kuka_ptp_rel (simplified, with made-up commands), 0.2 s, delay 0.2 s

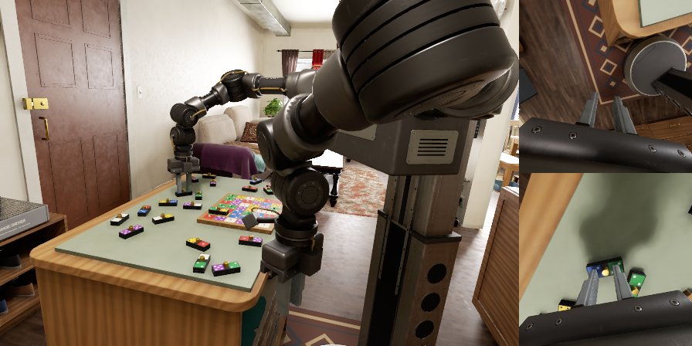R joints 92 47 -124 76 -59 9 11, 548 -468 39, 0 0 -100, -94 -35 0, 26. L joints 96 41 -123 131 -64 -15 -61, 372 276 67, 0 0 -100, -83 -55 0, 26. Torso joints 793. Base. Camera 545 701 413, -24 -94 -25, -97 23 5

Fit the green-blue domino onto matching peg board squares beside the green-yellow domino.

R: PTP_REL {A1 0.24, A2 0.06, A3 0.03, A4 0.16, A5 -0.22, A6 0.02, A7 0.04}
R: GRIP(0.2)
